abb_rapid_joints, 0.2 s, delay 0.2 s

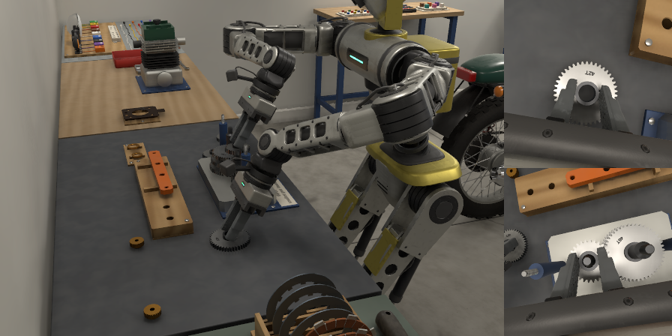R joints 92 11 -89 110 -118 94 96, 425 32 143, 50 2 -86, 3 -100 -1, 25. L joints 100 54 -122 113 -127 54 77, 497 242 27, 50 1 -87, 2 -100 0, 31. Torso joints 374. Base. Camera 710 1248 648, -23 -88 -42, -97 26 -1
T_ROB_R: MoveAbsJ [91.9,11.0,-88.7,109.9,-117.8,94.1,96.1], vmax, fine, tool0;
T_ROB_R: g_MoveTo 25.5;
T_ROB_L: MoveAbsJ [99.6,53.5,-122.3,112.7,-126.8,53.8,76.6], vmax, fine, tool0;
T_ROB_L: g_MoveTo 30.7;
Set_torso [374.5];
Set_base [0.0,0.0,0.0];

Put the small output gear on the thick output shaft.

T_ROB_R: MoveAbsJ [89.9,11.0,-90.7,110.1,-120.3,92.8,97.1], vmax, fine, tool0;
T_ROB_R: g_MoveTo 1.0;
T_ROB_L: g_MoveTo 0.0;
